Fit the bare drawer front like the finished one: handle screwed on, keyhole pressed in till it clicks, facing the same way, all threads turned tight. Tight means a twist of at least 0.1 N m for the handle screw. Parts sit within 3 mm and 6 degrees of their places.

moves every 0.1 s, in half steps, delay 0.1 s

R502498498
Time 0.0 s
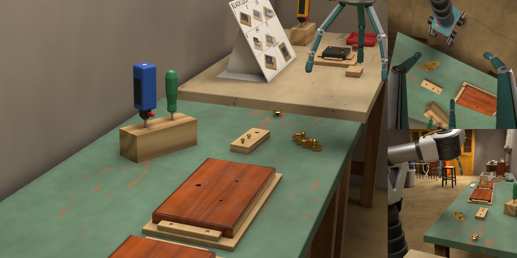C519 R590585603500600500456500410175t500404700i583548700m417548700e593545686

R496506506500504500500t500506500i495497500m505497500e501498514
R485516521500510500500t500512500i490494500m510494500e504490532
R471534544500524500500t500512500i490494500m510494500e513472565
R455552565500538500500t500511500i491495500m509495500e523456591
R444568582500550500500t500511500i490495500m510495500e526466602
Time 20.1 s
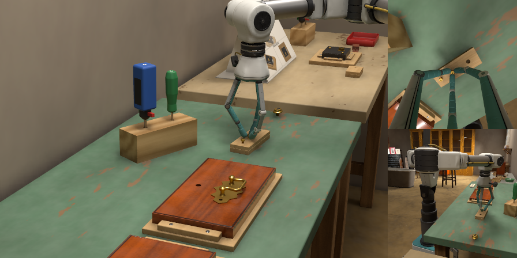C519 R536635631500600500600500496008t500490700i510506700m492505700e612559678

Rt500502499i496497498m505497498
hold
Rt500503499m504498498
Ri497498499
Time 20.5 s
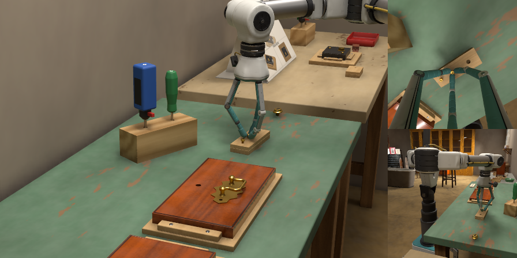C519 R536635631500600500600500496008t500489700i510505700m492504700e612559678

hold
hold
R502484498
R502470496
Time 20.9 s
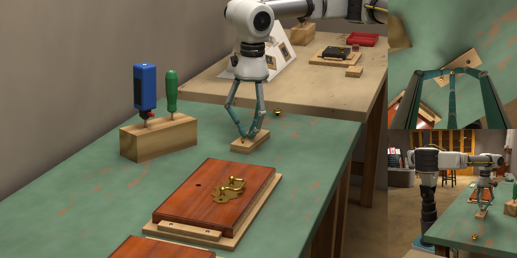C519 R536635631500600500600500496008t500490699i510505700m492504699e612559678

R502456494
R499448488
R495446462
R489446431
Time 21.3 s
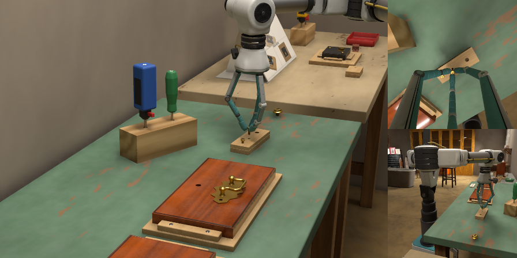C519 R536628630500600500600500496008t500490699i510505700m493504699e611556678

R482450397
R479456371e411476462
R477466355e400476453
R477474347i496498498m503498499e394478444
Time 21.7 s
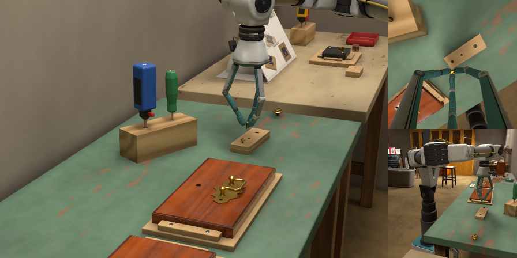C519 R533622613500600501600500496008t500490699i510505700m493504699e598552673

R477480345e393480436
R477484345e395484429
R477490345e394488420
R477496345e395494411
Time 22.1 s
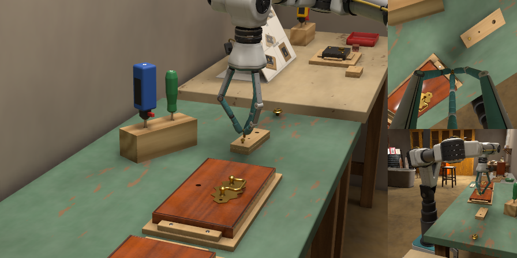C519 R529619590500600501600500496008t500490699i510505699m492504699e581549661

R479502345e399494403
R479508347498500500500
R482522363
R484534385
